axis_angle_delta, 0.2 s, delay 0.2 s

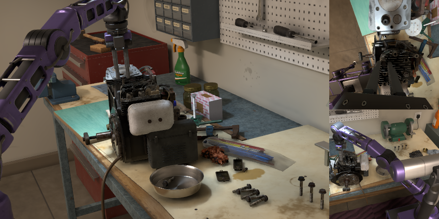R 519 451 264, 4 5 -100, 96 -29 3, 20. Camera 34 -1009 663, 37 87 -32, 91 -41 -7

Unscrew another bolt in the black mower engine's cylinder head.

position: -0.1 0.0 0.0; rotation: -0.04 -0.05 1.00 29.3; gripper: 0.0
